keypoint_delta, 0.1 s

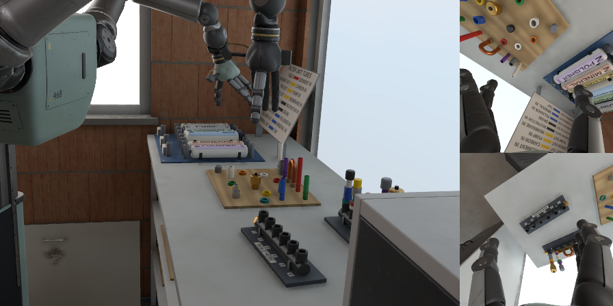R 77 214 1138, 0 100 0, 20 0 98, 126, tips 0 -75 145, 23 74 147, 0 74 147, -23 74 147. L 27 315 1799, 30 95 12, -73 16 66, 126, tips 0 76 145, 23 -101 130, 0 -74 147, -23 -101 130. Base. Camera 573, 1 27 96, 100 -4 0

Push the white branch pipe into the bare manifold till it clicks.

R500500500 L489519517500503493507495504t500500500i500499499r500499499 B500500500
